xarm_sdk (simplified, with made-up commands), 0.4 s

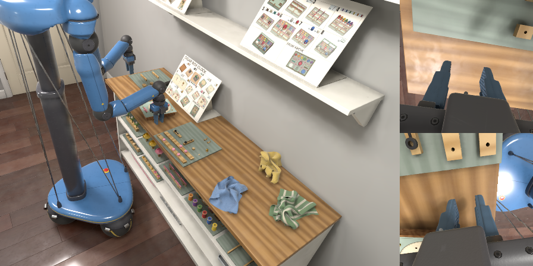R 418 -111 864, 0 1 -100, -92 -38 0, 27. L 336 472 904, 6 4 -100, 25 -97 -3, 44. Base. Camera 117 -1449 1862, 31 73 -61, 94 -32 10
right.set_servo_cartesian([417.8, -111.0, 864.0, -179.9, 0.4, -67.5])
right.set_gripper_position(240)
left.set_servo_cartesian([336.5, 472.3, 904.1, -178.5, -3.9, 14.6])
left.set_gripper_position(401)
base.move(0.0, 0.0, 0.0)

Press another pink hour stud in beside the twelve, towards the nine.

right.set_servo_cartesian([420.1, -192.0, 863.6, -180.2, -0.1, -51.1])
base.move(-0.1, -0.1, 0.0)
